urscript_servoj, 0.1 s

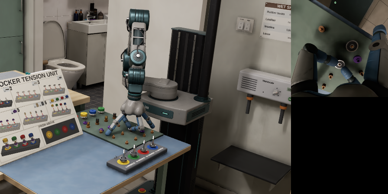R joints 66 -106 24 122 1 34 -33, 386 54 5, 2 -1 -100, 31 95 0, 17, tips 0 -18 127, 120 0 142, 0 18 127, -121 0 140. Torso joints 585. Base. Camera 1753 1059 722, -78 -54 -31, -59 80 9
servoj([1.1577, -1.8460, 0.4162, 2.1270, 0.0193, 0.5920, -0.5733])
rq_move(228)
set_thumb([0.000, -0.018, 0.127])
set_index([0.120, 0.000, 0.142])
set_middle([0.000, 0.018, 0.127])
set_ring([-0.121, 0.000, 0.140])
set_torso([0.585])
set_base([0.000, 0.000, 0.0000])

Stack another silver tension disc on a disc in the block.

servoj([1.1568, -1.8437, 0.4076, 2.1260, 0.0177, 0.6029, -0.5743])
rq_move(234)
set_thumb([0.000, -0.016, 0.126])
set_index([0.113, 0.000, 0.147])
set_middle([0.000, 0.016, 0.126])
set_ring([-0.115, 0.000, 0.145])
set_base([0.000, 0.000, -0.0004])
